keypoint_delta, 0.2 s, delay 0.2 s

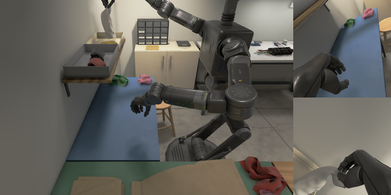R -270 159 1393, -30 94 18, -95 -30 -5, 1, tips 15 41 122, 21 57 125, 4 58 125, -12 53 122, -28 55 110. L -19 576 740, -6 99 9, 58 10 -80, 23, tips 15 -28 124, 21 -66 126, 4 -66 125, -13 -66 122, -27 -69 109. Base. Camera 1538, 0 55 84, 100 0 0

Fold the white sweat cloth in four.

R500500500496498500505501500t501508497i499494498m500497499r500500500l500500500 L500500500503500496497500504t500500500i500500500m500500500r500500500l500501500
